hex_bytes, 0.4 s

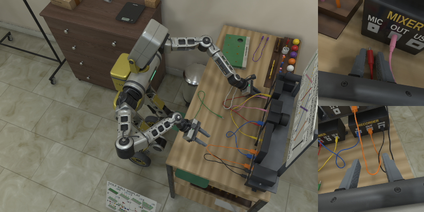R 148 1287 594, 75 57 -32, -39 0 -92, 45. L 529 1454 980, 80 57 -17, -21 1 -98, 22. Base. Camera 2292, -6 84 53, 100 7 0

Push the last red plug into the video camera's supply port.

8008008008008008009817F680580E800800800FFF800800800
